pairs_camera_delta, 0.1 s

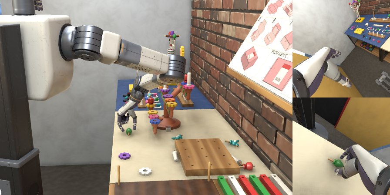R -86 148 1559, 18 96 20, -98 17 4, 25, tips 15 19 125, 15 74 125, 6 43 74, -10 41 66, -21 39 59. L -565 -448 1621, 1 96 28, -27 27 -93, 96, tips 15 12 123, 21 -106 124, 4 -106 125, -13 -107 122, -28 -104 102. Base. Camera 601, -1 -96 -28

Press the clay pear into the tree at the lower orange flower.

R: position x=+1 y=+7 z=+2 rotation rx=+0.1 ry=+0.0 rz=+0.0 grip=+1 thumb thumb_x=+0 thumb_y=-1 thumb_z=+0 index index_x=+0 index_y=+0 index_z=+0 middle middle_x=+0 middle_y=+0 middle_z=-1 ring ring_x=+0 ring_y=+0 ring_z=-1 little little_x=+0 little_y=+0 little_z=+0 | L: position x=+0 y=+0 z=+0 | base forward=+0 left=+0 turn_left=+0.0
